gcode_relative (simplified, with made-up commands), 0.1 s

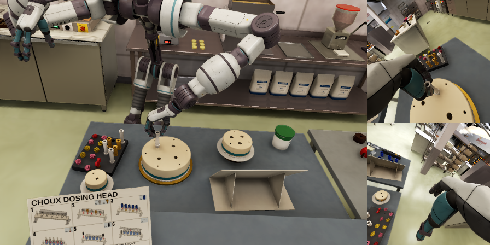R 677 -148 554, 0 0 -100, 100 0 0, 119, tips 21 -14 152, 30 130 154, 6 130 155. L 520 298 176, 0 0 -100, -42 91 0, 13, tips 21 -40 153, 30 -74 155, 6 -74 154. Base. Camera 1443 704 1021, -76 -23 -61, -35 93 8

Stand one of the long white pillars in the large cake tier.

T2 G91 G1 X0.7 Y0.0 Z1.6 A0.0 B0.0 C0.0 S0.6
T2 M100 (thumb) -1.2 9.3 2.9
T2 M100 (index) 0.6 -7.5 2.5
T2 M100 (middle) 0.4 -2.6 1.6
